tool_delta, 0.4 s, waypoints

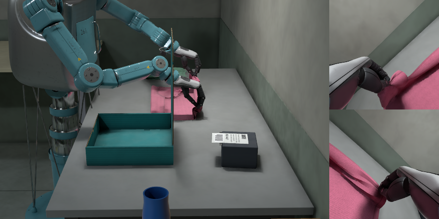R 121 629 1730, 25 97 -2, 96 -26 -8, 0, tips 15 49 121, 22 51 124, 5 54 125. L 126 580 2016, 24 97 0, -97 24 -1, 0, tips 14 -45 122, 22 -54 125, 5 -54 124. Base. Camera 681, 0 35 94, 100 1 0

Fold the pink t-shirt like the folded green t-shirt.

R498495499494500498500t505525485i497480489m500487493 L501518499506498495501t505471483i498523488m500511494 B500500500
